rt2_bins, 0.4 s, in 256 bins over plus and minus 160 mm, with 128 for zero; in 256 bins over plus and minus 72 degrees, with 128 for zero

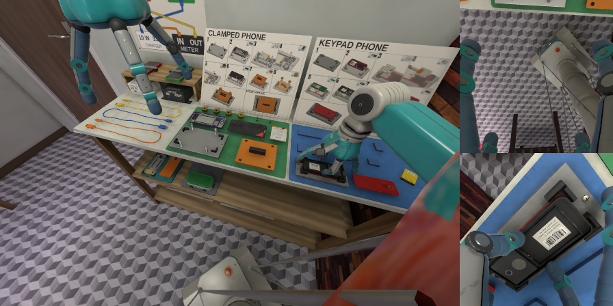R 221 -424 37, 0 0 -100, 67 -74 0, 34, tips 0 -24 123, 80 0 120, 0 23 123, -80 0 120. L 416 -47 302, 0 0 -100, 0 -100 0, 126, tips 0 73 123, 73 0 123, 0 -73 123, -73 0 123. Base. Camera 141 -40 417, 55 -33 -77, -52 -85 0

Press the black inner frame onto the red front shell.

0 128 128 128 128 128 128 186 128 121 130 137 128 122 128 138 130 119 128 122 128 128 128 128 128 128 0 128 128 128 128 128 128 128 128 128 128 128 128 128 128 128
